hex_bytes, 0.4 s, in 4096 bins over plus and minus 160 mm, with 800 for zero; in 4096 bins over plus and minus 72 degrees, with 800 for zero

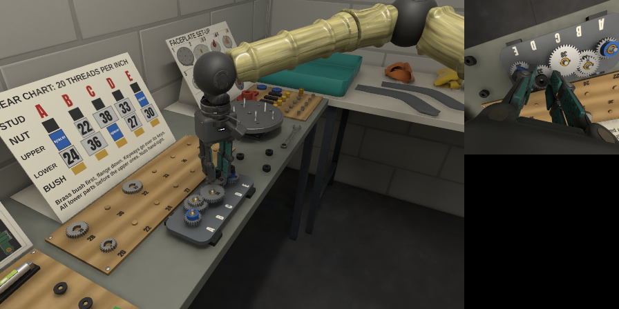R -32 437 631, 0 100 0, -87 0 -49, 28. Camera 509, 1 53 85, 100 -1 0

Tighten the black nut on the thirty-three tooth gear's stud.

7F57FA78B8008017F2C0F
